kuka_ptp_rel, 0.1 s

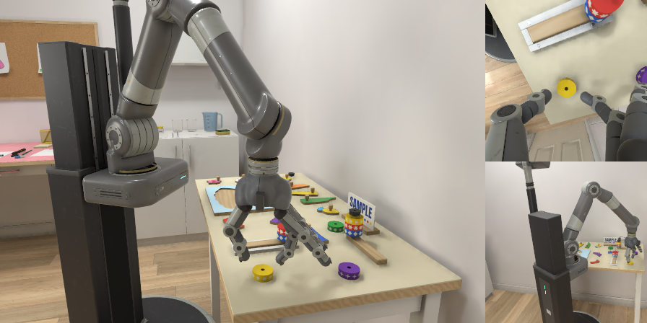R joints 15 24 -11 114 -6 50 -51, 503 -196 56, 0 1 -100, 99 15 0, 53, tips 0 -39 176, 30 122 160, 0 37 178, -30 124 157. Torso joints 624. Base. Camera 653 -795 396, -30 93 -23, 95 31 -1

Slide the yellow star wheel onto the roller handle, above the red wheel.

GRIP(54.3)
